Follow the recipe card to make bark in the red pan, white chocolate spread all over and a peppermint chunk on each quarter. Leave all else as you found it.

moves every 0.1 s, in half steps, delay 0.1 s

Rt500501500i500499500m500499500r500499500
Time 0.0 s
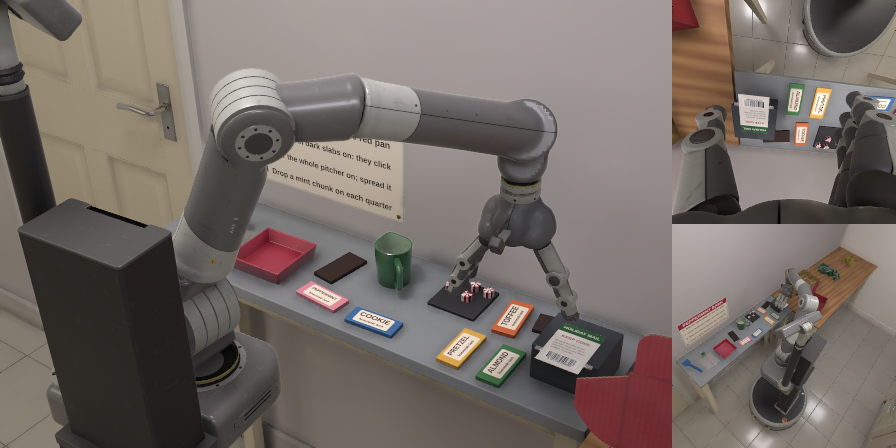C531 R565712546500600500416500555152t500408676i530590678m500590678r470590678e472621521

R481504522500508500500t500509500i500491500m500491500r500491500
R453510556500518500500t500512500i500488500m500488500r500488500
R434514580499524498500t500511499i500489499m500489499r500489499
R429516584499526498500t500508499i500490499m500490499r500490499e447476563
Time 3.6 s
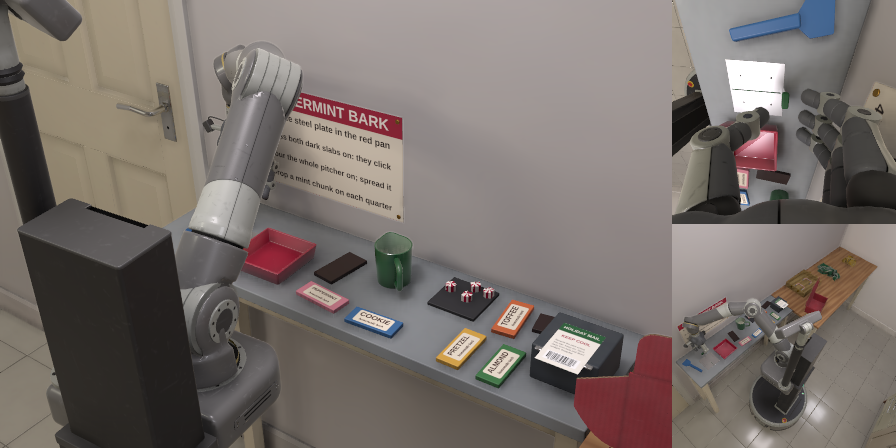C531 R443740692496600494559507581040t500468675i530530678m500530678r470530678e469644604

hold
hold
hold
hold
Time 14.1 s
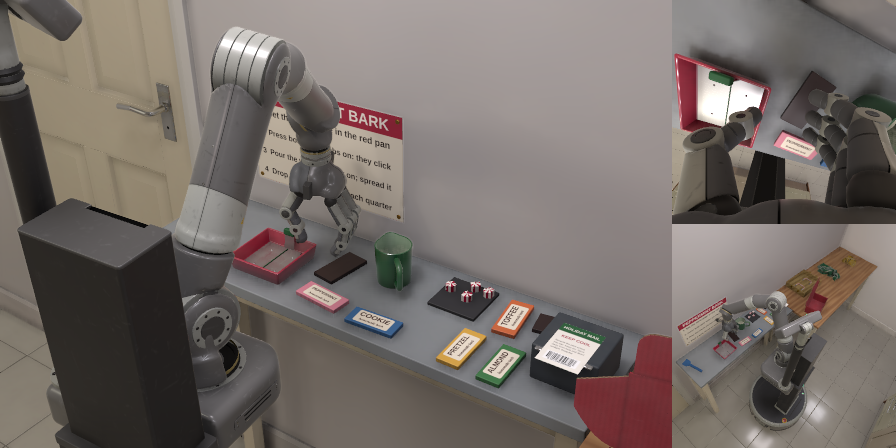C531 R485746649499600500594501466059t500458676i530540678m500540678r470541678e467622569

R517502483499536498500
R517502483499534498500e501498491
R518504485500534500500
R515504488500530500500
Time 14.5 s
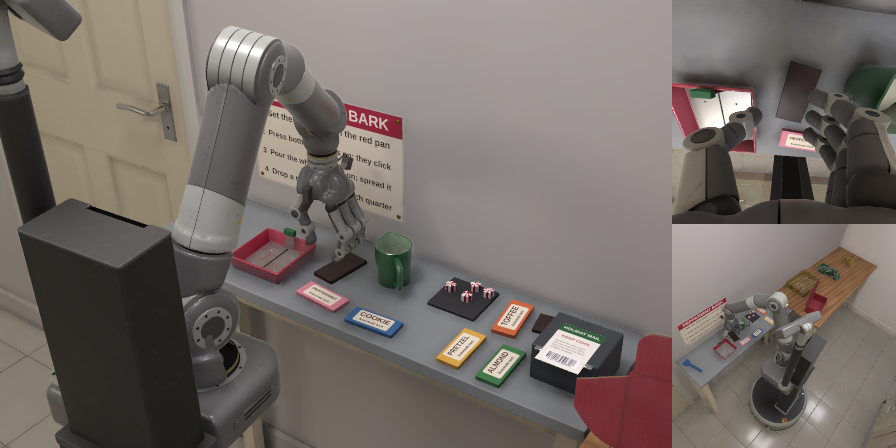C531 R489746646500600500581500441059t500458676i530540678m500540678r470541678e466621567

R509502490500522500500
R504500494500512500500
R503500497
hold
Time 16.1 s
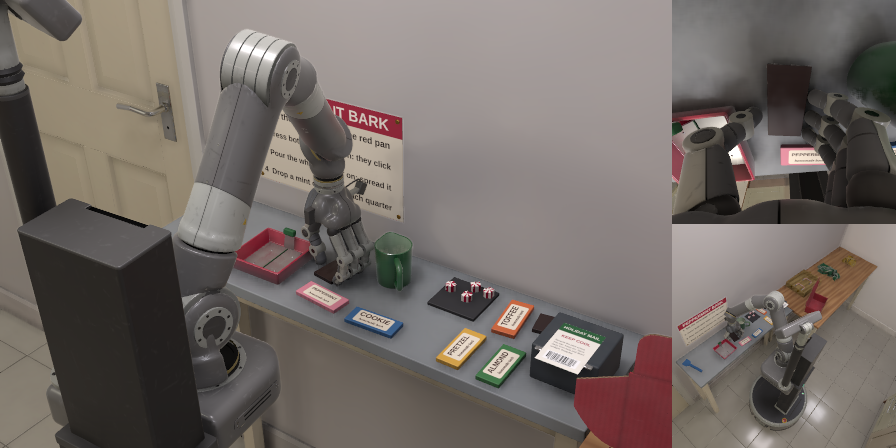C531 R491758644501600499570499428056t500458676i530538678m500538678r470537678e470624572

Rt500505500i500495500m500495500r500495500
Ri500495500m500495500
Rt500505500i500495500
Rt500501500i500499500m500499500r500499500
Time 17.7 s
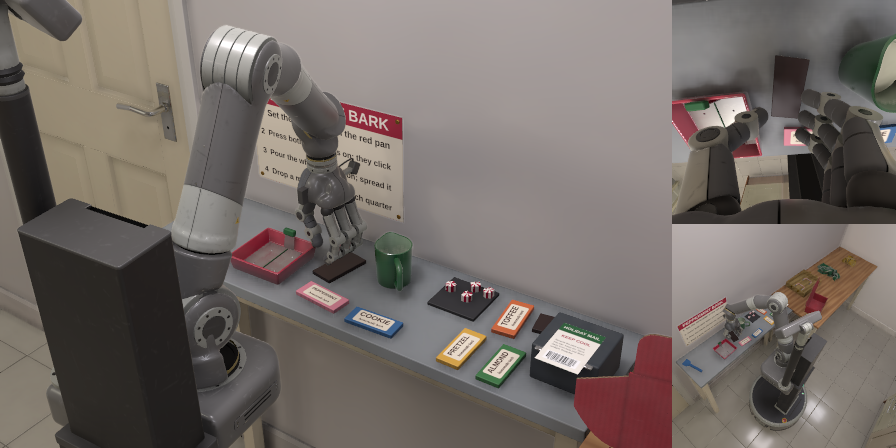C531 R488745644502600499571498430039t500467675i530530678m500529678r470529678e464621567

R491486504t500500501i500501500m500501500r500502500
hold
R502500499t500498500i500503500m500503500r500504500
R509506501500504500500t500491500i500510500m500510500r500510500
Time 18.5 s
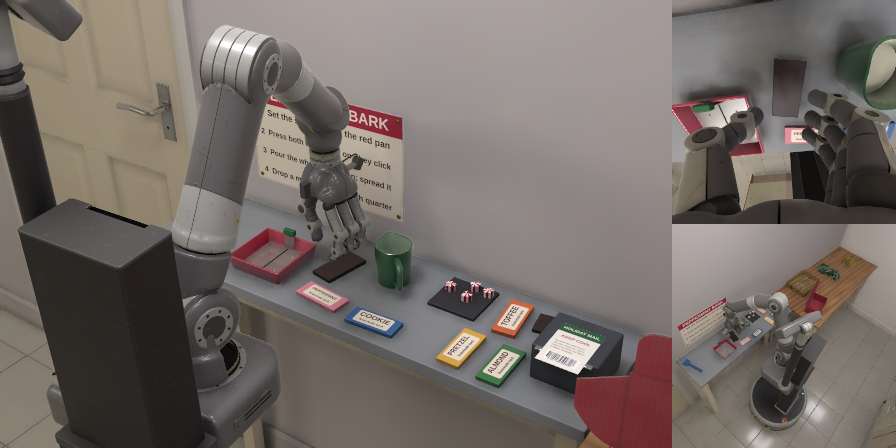C531 R491745645500600500568500427057t500459676i530540678m500539678r470539678e464621567

R508540499500502500500
R502540499
R500534500
R500530500499500498500
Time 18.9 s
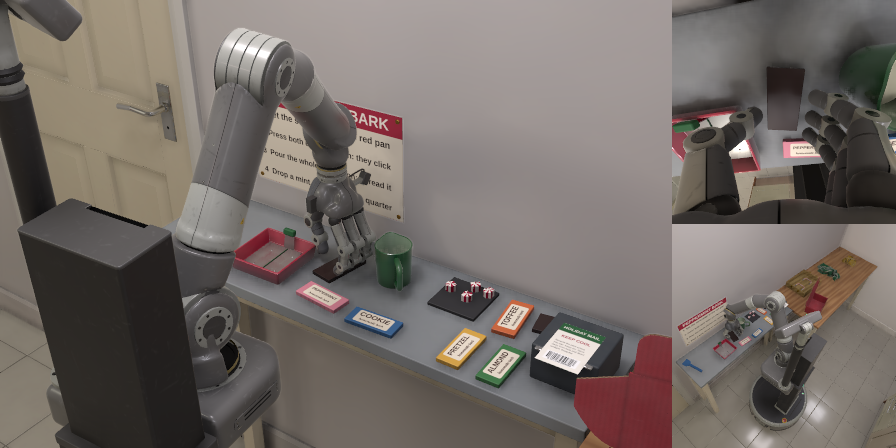C531 R492754645500600500567500426058t500458676i530540678m500540678r470540678e468623571

R500526500499500496500
R498516501499500496500
R497506499
Rt500505500i500494500m500494500r500494500
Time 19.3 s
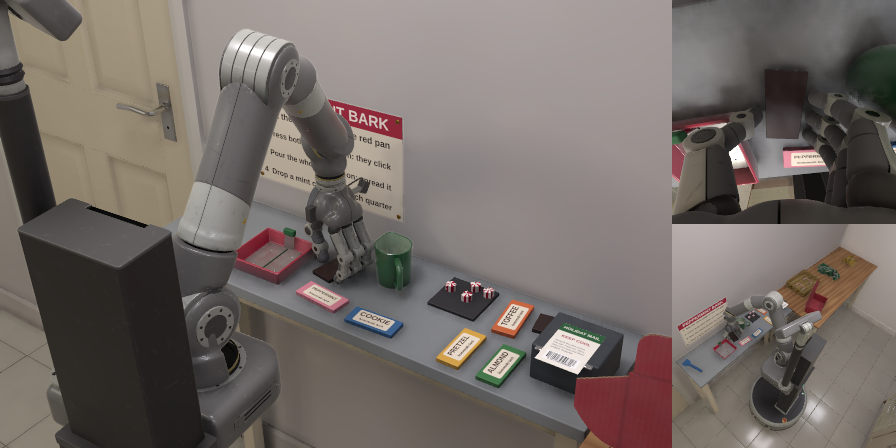C531 R492758645501600499567498426058t500459676i530540678m500540678r470540678e470625574

Rt500501500i500499500m500500501r500499500
Rt500505500i500498500m500498500r500498500
Rt500509498i500497499m500497499r500497499
Rt500513498i500494499m500494499r500494499
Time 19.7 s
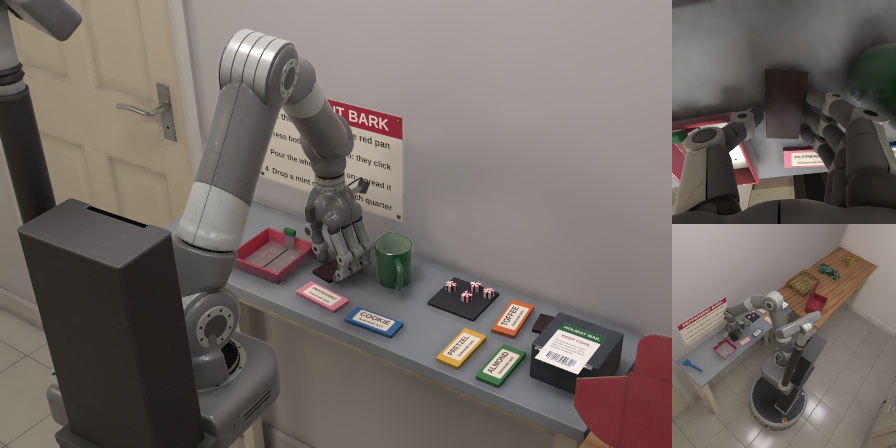C531 R492758645501600499567499425054t500460676i530537678m500537678r470537678e470625574

Rt500512498i500494499m500494499r500494499
Rt500507499
Rt500503500i500498500m500498500r500498500
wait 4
R500498500
R500496500
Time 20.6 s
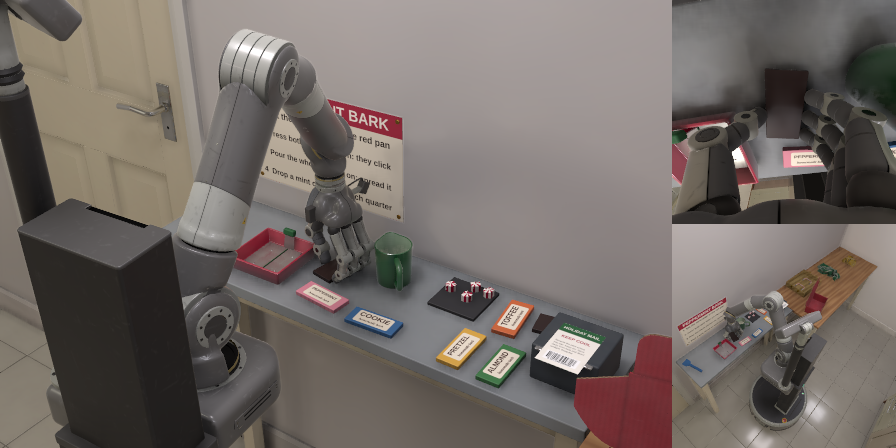C531 R492758645501600499567498425047t500465675i530535678m500535678r470535678e470625574

R500490500
R500486500m500497500r500497500
R500480500t500504500i500497500r500497500
R500478500t500504500i500497500m500497500r500497500
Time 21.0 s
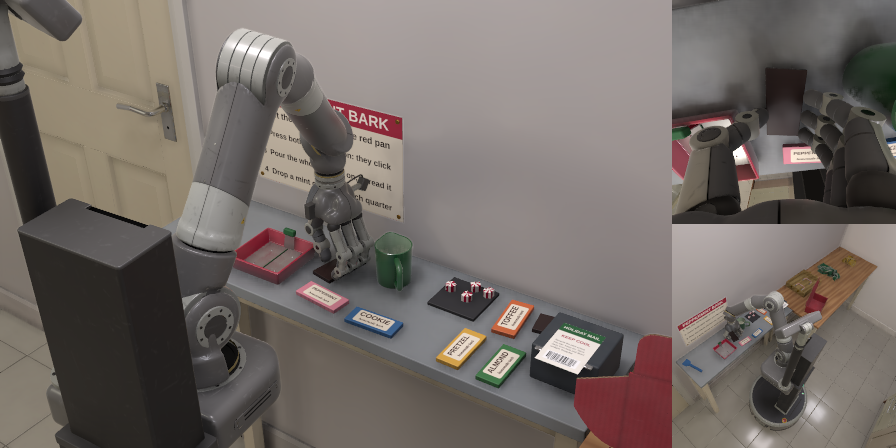C531 R492756645502600499567498425042t500467675i530533678m500533678r470533678e469624573

R500486500t500501501
R500496500498500501500t500501500i500499500
Rt500499500
Rt500499500i500499500m500499500
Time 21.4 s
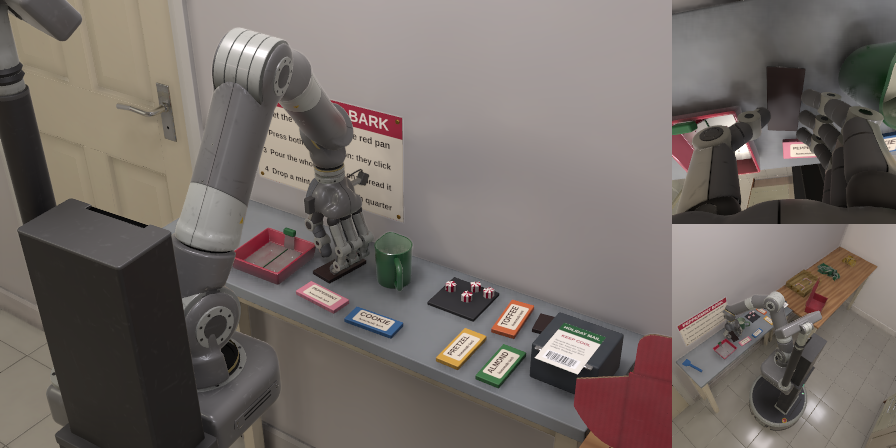C531 R492754645501600498567498425038t500469675i530531677m500531678r470531678e468623572

Rr500499500
R500498500500496500500t500492500i500506500m500506500r500506500
R498494501500482500500t500484500i500515500m500515500r500515500
R498490501500470500500t500477500i500522500m500522500r500522500
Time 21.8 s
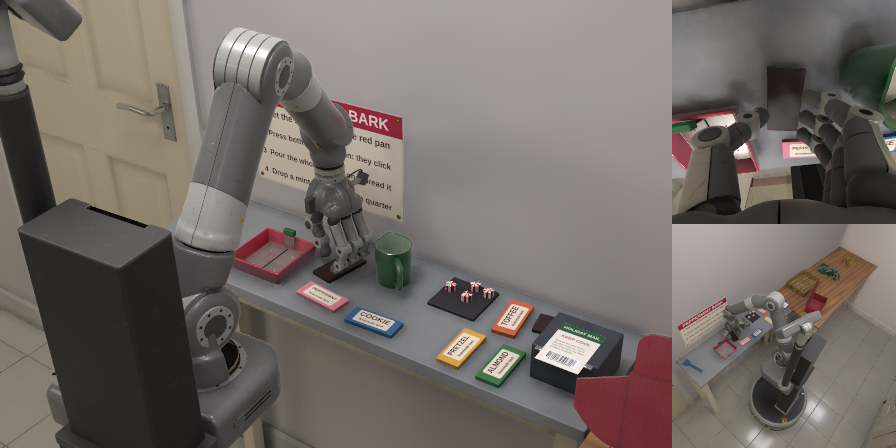C531 R492753645501600498569498428044t500465675i530533678m500533678r470533678e468623572

R497488499500466500500t500473500i500526500m500526500r500526500
R497490499501466502500t500475500i500523500m500524500r500524500
R498490501501466502500t500482500i500515500
R494490502500464500500t500484499
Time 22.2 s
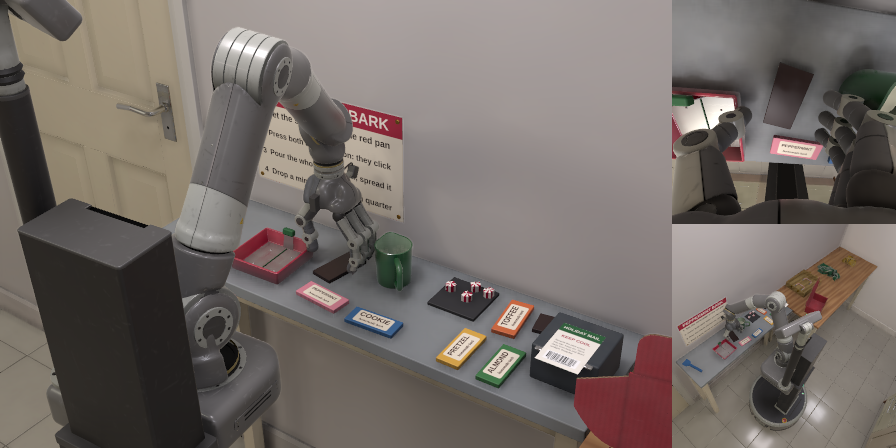C531 R492751645501600499585498448099t500441676i530562678m500562678r470563678e468623570

R494490502500464500500t500487499
R494490500500466500500t500489499
R498490501500466500500t500499500i500501500
R499490503501466502500t500503500
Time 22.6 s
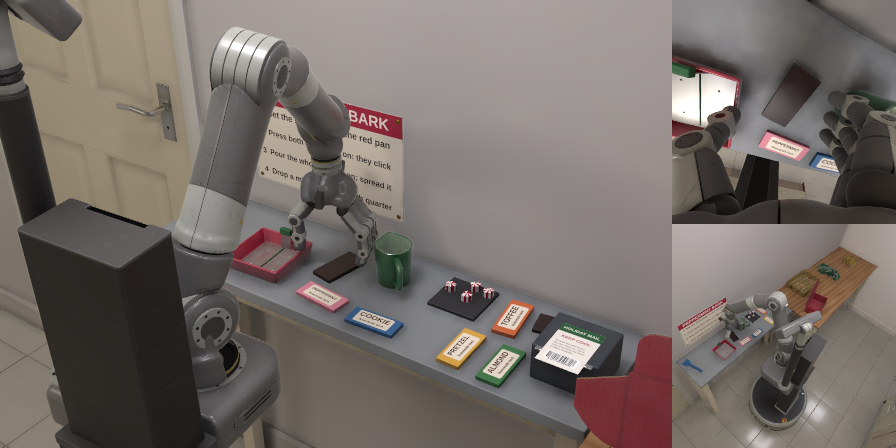C531 R491749645502600499596498473116t500427675i530566678m500567678r470567678e467622568

R498492505501466502500
R500494504500466500500
R498496507500466500500
R497498510500466500500e515506501
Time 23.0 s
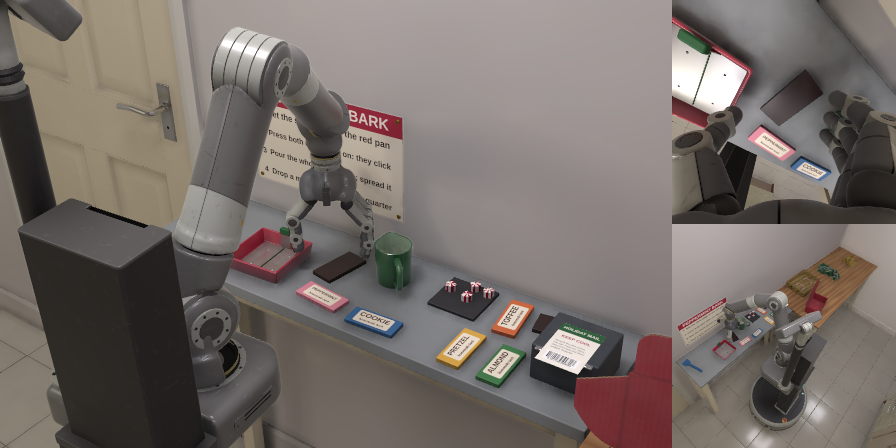C531 R491747646501600500600499500113t500430675i530567678m500567678r470567678e468622568

R499500509500466500500
R501500508500466500500
R499502509499466503500
R500504506499466503500
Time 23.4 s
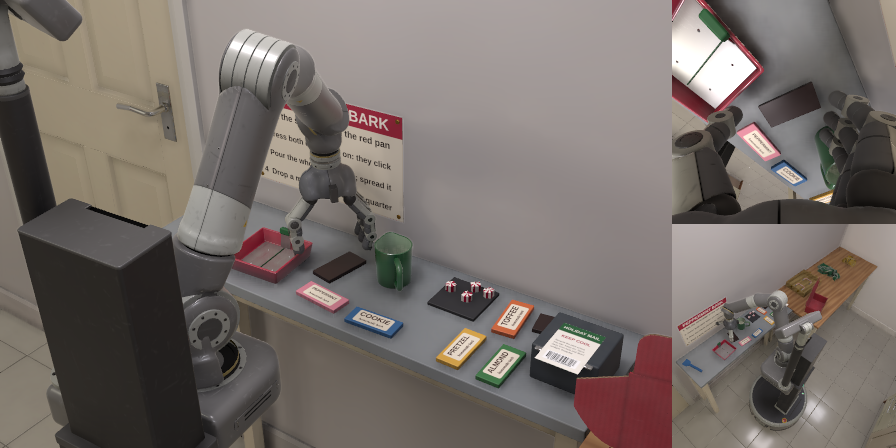C531 R490747648501600500596499527113t500430675i530567678m500567678r470567678e470623568

R502506506500466500500
R501506504500466500500
R503508503500466500500
R506510500500468500500
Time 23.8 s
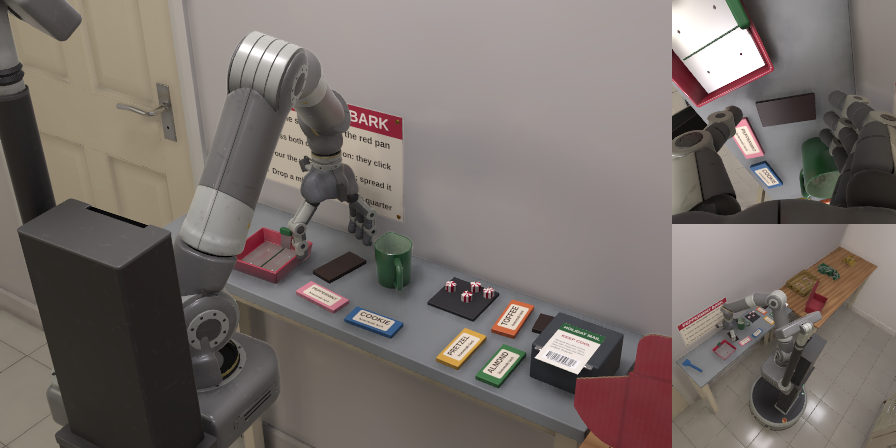C531 R491748649500600500586500551113t500430675i530567678m500567678r470567678e474624569

R504508499500472500500
R502506499500480500500
R500502500500490500500
R500500500
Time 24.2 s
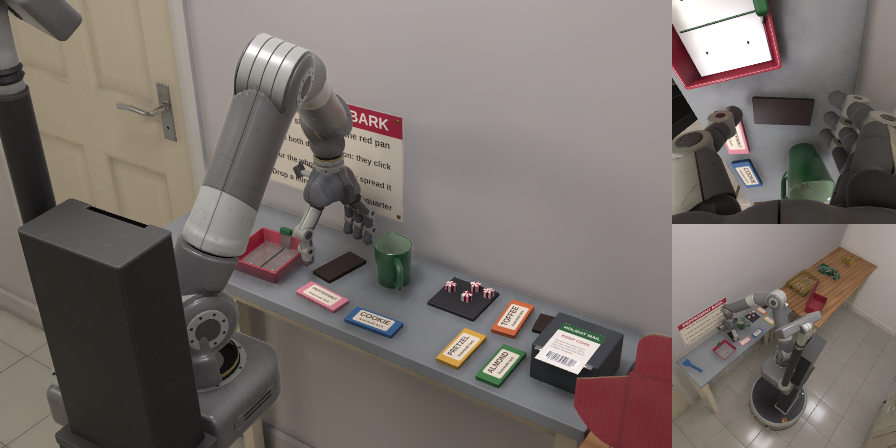C531 R492750649500600500575500567113t500430675i530567678m500567678r470567678e476625569

hold
hold
R501522497
R502544495500498500500
R501544497502498499500
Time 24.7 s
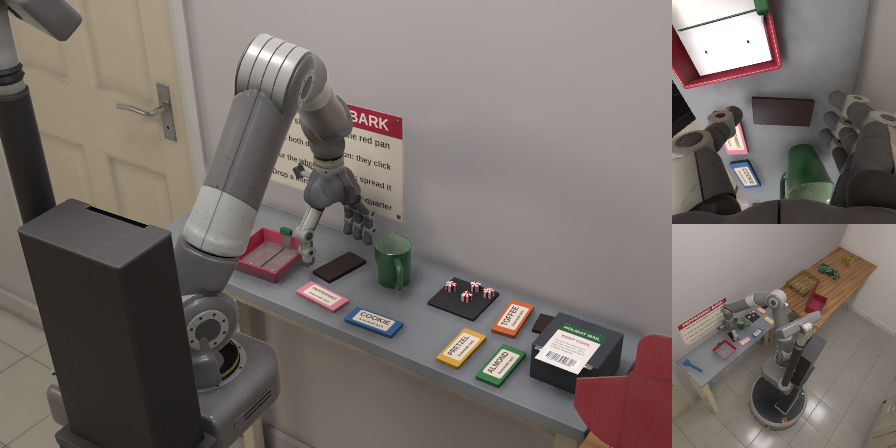C531 R492752649500600500574500567113t500430675i530567678m500567678r470567678e477626569

R499532498504500499500
R499518498
hold
hold
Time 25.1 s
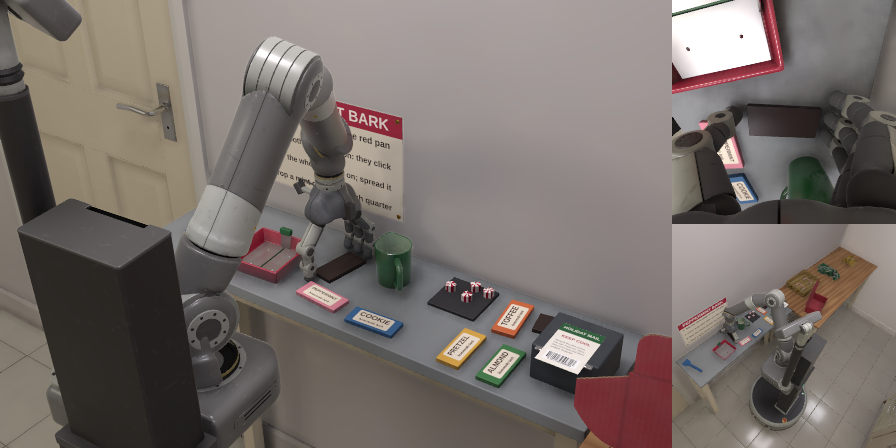C531 R492759649501600501574499567113t500430675i530567678m500567678r470567678e479628572

Rt500509500i500491500m500491500r500494500
Rt500511500i500490500m500490500
Ri500495500m500495500
Rt500503501i500496500r500494500
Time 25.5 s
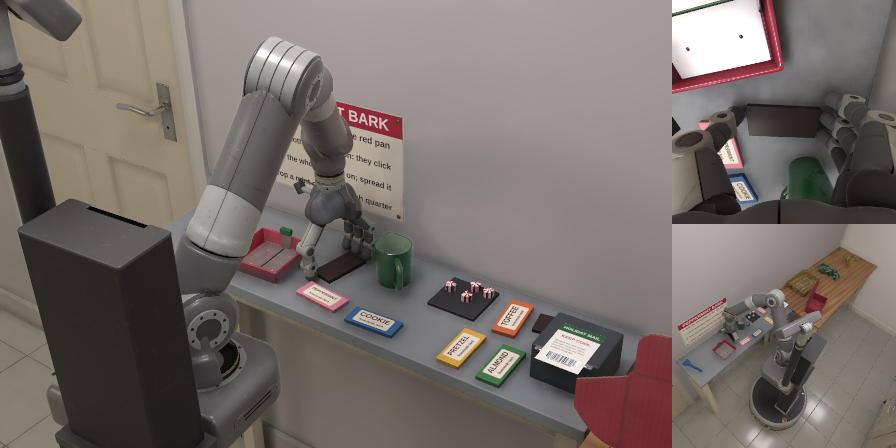C531 R492759649501600501574499567103t500435675i530560678m500561678r470563678e479628572

Rt500498501i500499500m500499500r500499500
Rt500502501i500497500m500496500r500498500
Rt500508501i500496500m500493500r500497500
Rt500512501i500494501m500493501r500495501
hold
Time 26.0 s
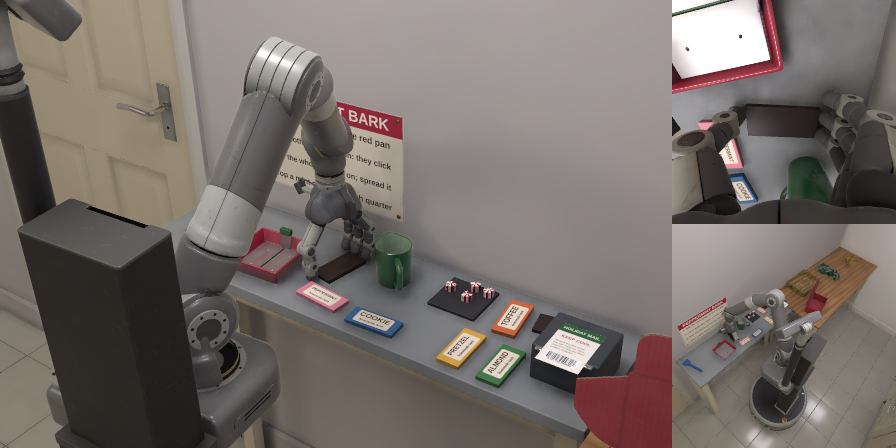C531 R492759649500600501574499567101t500435676i530557678m500560678r470560678e479628572

R500504500501500497500t500514500i500493500m500490500r500492500
hold
Ri500496500m500489500r500491500
Rt500508500i500502500m500491500r500494500
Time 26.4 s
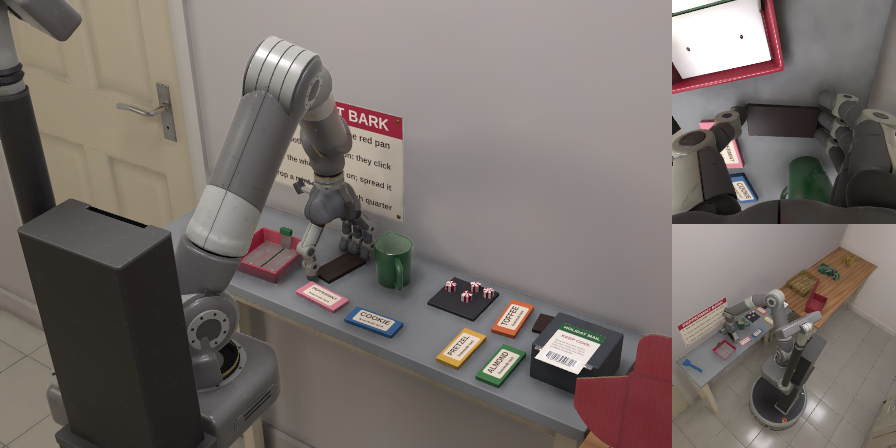C531 R492759649501600501574499567098t500437676i530551678m500559678r470559678e479628572

R500502500500500500500t500505500i500504500m500493500r500495500
R500496500497500503500e513506500
R501490502494500507500
R503486503490500508500i500499500m500494500r500496500
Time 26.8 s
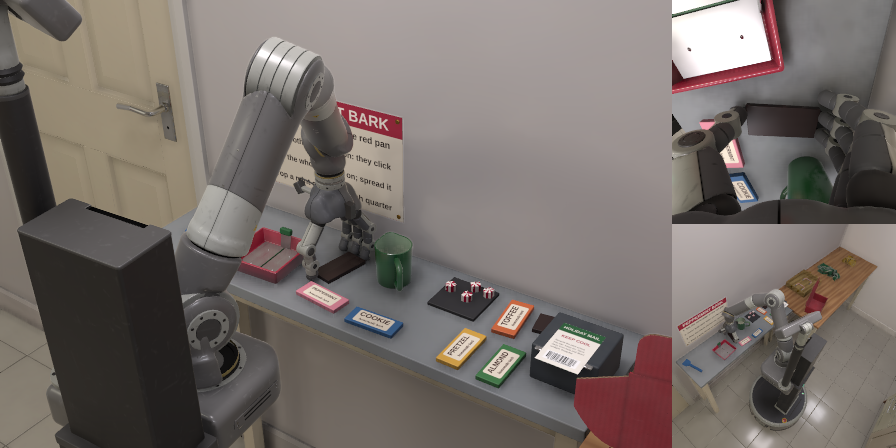C531 R492758649500600500574500568099t500437676i530553678m500559678r470559678e480628572

R503486503492500507500
hold
hold
hold
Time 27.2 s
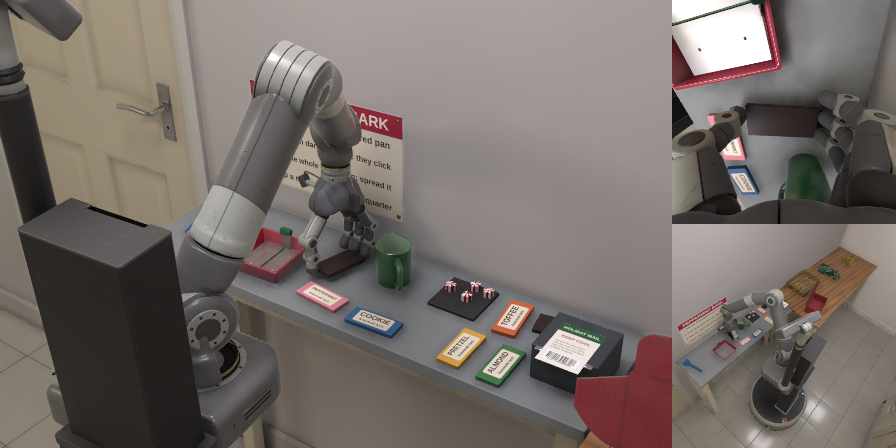C531 R492756649495600495574507567099t500437676i530553678m500559678r470559678e482630573

hold
R491496488496490501500
R484494474495482504500
R480496469497488503500
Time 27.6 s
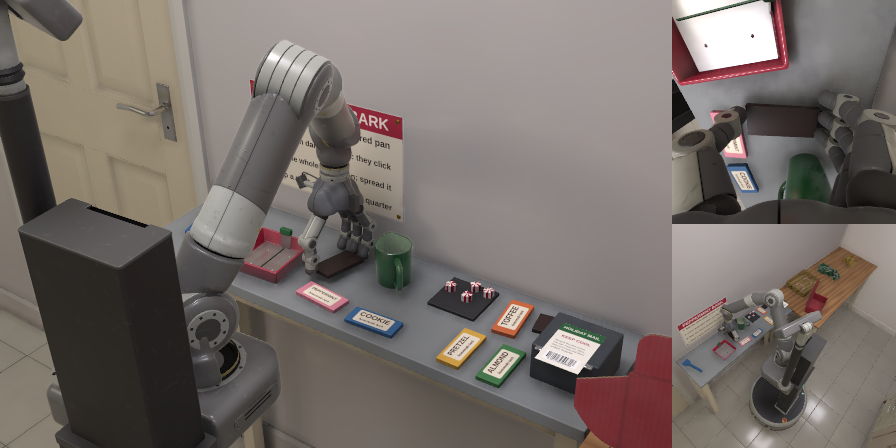C531 R491756648495600494571508570099t500437676i530553678m500559678r470559678e482630572

R480498469498496501500
R485504476
R491510486t500505500m500495500r500497500
R498508494t500502500m500498500r500499500
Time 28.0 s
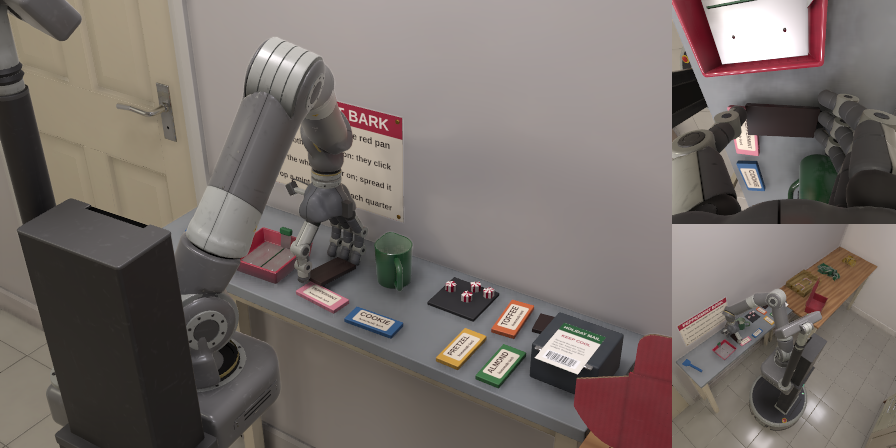C531 R487756641494599492567510573099t500437676i530553678m500559678r470559678e480627569

Rt500499500i500501500m500501500r500501500
Rt500498500i500503500m500502500r500502500
Rt500497500i500504500m500503500r500504500
Rt500495500i500505500m500505500r500505500
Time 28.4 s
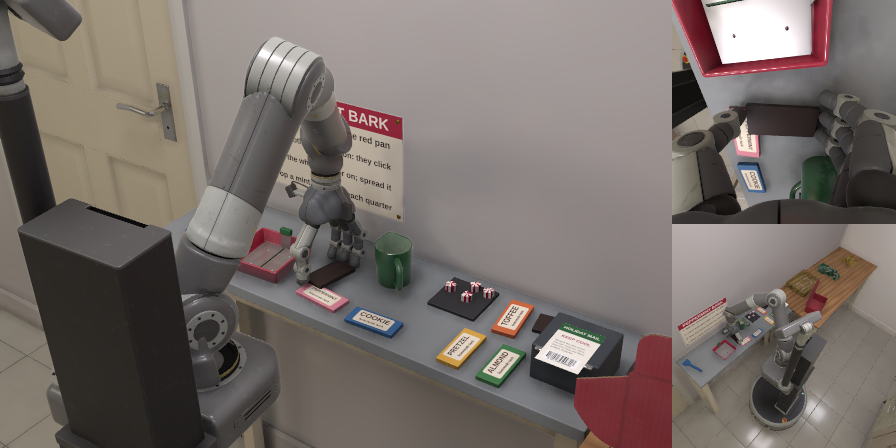C531 R487757641494599492567510573102t500435676i530554678m500560678r470560678e480627569

Rt500494500i500512500m500508500r500506500
Rt500497500m500509500
Ri500508500m500508500
Ri500505500
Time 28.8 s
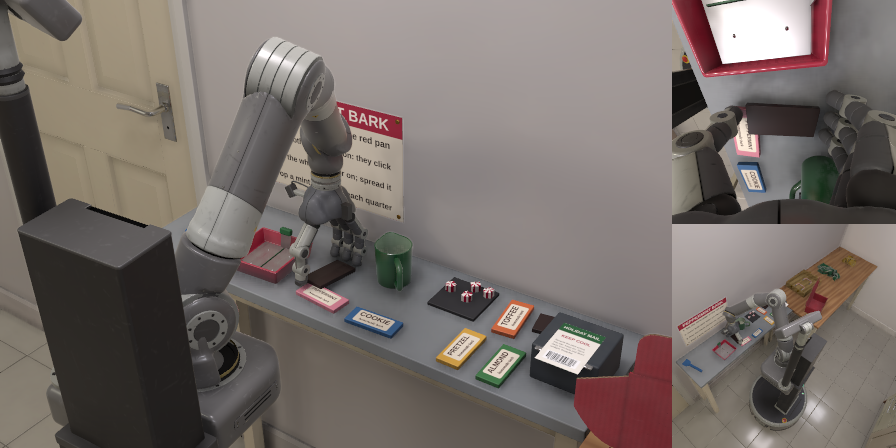C531 R487757641494599492567510573115t500431676i530564678m500568678r470566678e480627569

Ri500504500
hold
Rm500499500
Rm500497500
Ri500502499
Rm500497500
hold
R500498500t500504500i500496500m500496500r500496500
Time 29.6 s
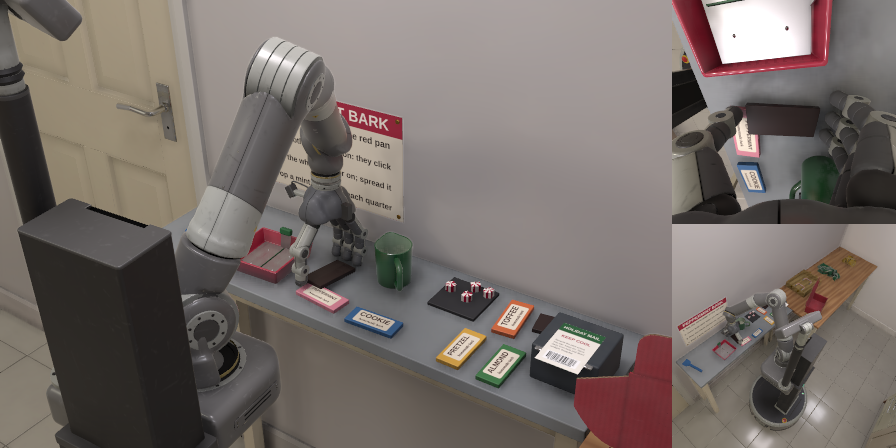C531 R487757641494600492567510573115t500431676i530568678m500569678r470566678e480627569

R499480498500502500500t500511500i500487500m500488500r500488500
R501462497500506500500t500511500i500487501m500488500r500488500
R500466496499520498500t500509500i500487500m500488500r500488500
R501482497499532498500t500505500i500487500m500488500r500488500
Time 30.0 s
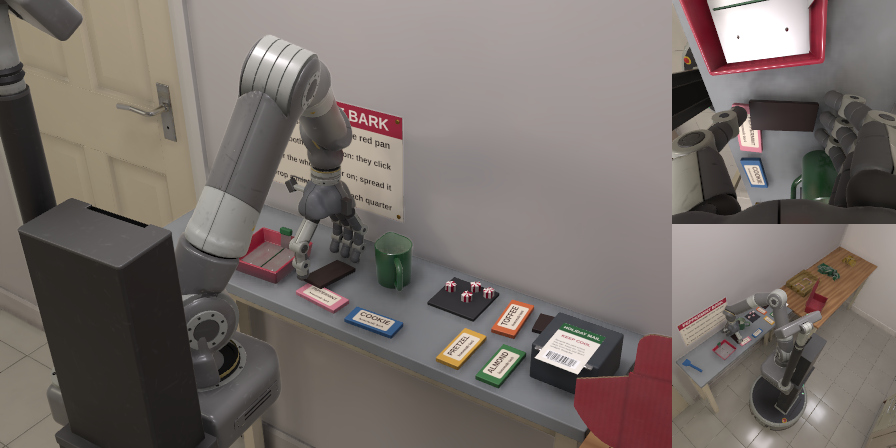C531 R487754641494600492568510573101t500437676i530561678m500561678r470559678e477626567

R501492497499536496500t500504500i500488500m500488500r500488500
R501492497500538496500t500506500i500489500m500488500r500490500
R499492496500538496500t500508500i500495500m500495500r500495500
R500492496499536496500t500511500i500496500m500495500r500497500
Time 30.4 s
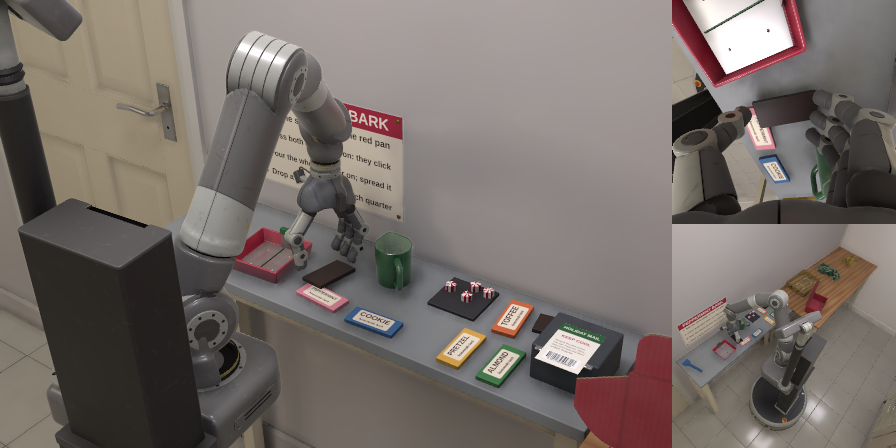C531 R487749640495600494586508551078t500444676i530544678m500545678r470544678e473623566

R501492497499536496500t500501500i500499500m500499500r500499500
R503492497499538496500t500502500i500497500m500496500r500497500
R500490496499538496500t500503500i500499500m500499500r500499500e492496495
R500492496499536496500t500505500m500499500
